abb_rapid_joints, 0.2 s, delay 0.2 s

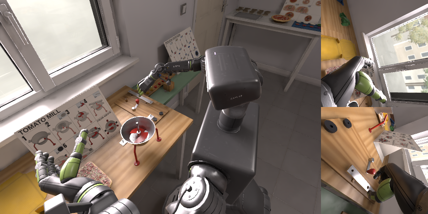R joints 78 68 -90 80 -59 42 88, 567 -384 68, 47 -12 -87, 25 97 0, 25, tips 15 19 124, 15 75 125, 6 43 74, -10 40 66, -21 39 60. L joints 47 61 26 136 79 -92 139, 366 291 508, 65 -76 10, -73 -58 37, 96, tips 15 12 123, 21 -106 124, 4 -106 125, -13 -107 122, -28 -104 102. Torso joints 418. Base. Camera 63 401 841, 31 -64 -70, -92 -40 -3
T_ROB_R: MoveAbsJ [78.2,67.7,-90.2,79.5,-59.0,41.7,88.2], vmax, fine, tool0;
T_ROB_R: g_MoveTo 25.0;
T_ROB_R: Set_thumb [15.2,19.0,124.3];
T_ROB_R: Set_index [14.8,74.6,125.1];
T_ROB_R: Set_middle [6.1,43.4,74.1];
T_ROB_R: Set_ring [-9.9,40.3,66.3];
T_ROB_R: Set_little [-21.2,39.2,59.8];
T_ROB_L: MoveAbsJ [47.2,61.0,26.5,136.4,78.5,-92.1,139.4], vmax, fine, tool0;
T_ROB_L: g_MoveTo 96.0;
T_ROB_L: Set_thumb [15.0,12.0,123.1];
T_ROB_L: Set_index [21.1,-105.6,124.2];
T_ROB_L: Set_middle [4.0,-106.2,125.3];
T_ROB_L: Set_ring [-12.6,-106.9,121.5];
T_ROB_L: Set_little [-28.2,-104.4,102.2];
Set_torso [417.6];
Set_base [0.0,0.0,0.0];

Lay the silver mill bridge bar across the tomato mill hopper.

T_ROB_R: MoveAbsJ [76.8,66.2,-90.2,75.7,-55.9,41.3,84.1], vmax, fine, tool0;
T_ROB_R: g_MoveTo 25.1;
T_ROB_R: Set_thumb [15.1,18.9,124.3];
T_ROB_R: Set_index [14.4,74.7,125.3];
T_ROB_R: Set_middle [6.1,43.4,74.2];
T_ROB_R: Set_ring [-9.9,40.3,65.5];
T_ROB_R: Set_little [-21.1,39.3,59.8];
T_ROB_L: MoveAbsJ [47.2,61.0,26.5,136.4,78.6,-92.1,139.4], vmax, fine, tool0;
